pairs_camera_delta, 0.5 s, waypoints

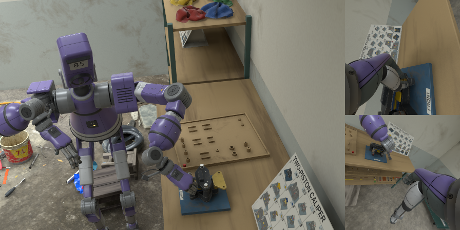R -399 160 1486, 8 83 55, 83 25 -50, 96, tips 15 -12 123, 21 106 124, 4 106 125, -13 107 122. L 75 304 1559, 47 52 72, -67 -33 67, 1, tips 17 -34 124, 16 -57 127, 7 -44 68, -10 -40 61. Base. Camera 2014, -7 -83 -55

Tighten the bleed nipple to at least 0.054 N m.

R: position x=+0 y=+0 z=+0 | L: position x=-1 y=+0 z=+2 rotation rx=+2.9 ry=+30.4 rz=+20.7 grip=-1 thumb thumb_x=-1 thumb_y=-20 thumb_z=-7 index index_x=+4 index_y=+22 index_z=-9 middle middle_x=+0 middle_y=-1 middle_z=-5 ring ring_x=+0 ring_y=-1 ring_z=-4 | base forward=+0 left=+0 turn_left=+0.0
